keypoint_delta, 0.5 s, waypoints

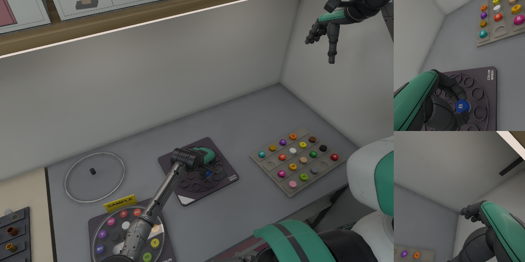R 354 397 689, 0 100 0, -24 0 97, 96, tips 15 -12 123, 21 106 124, 4 106 125, -13 107 122, -28 104 102. L 13 749 496, 0 100 1, -46 0 -89, 18, tips 15 -29 124, 24 -61 125, 6 -63 126, -10 -43 56, -22 -42 51. Base. Camera 821, -2 73 68, 100 3 0

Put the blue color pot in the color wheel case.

R500500500 L424517491504500511491501485t501483495i498508497m500509497r500500500l501501501
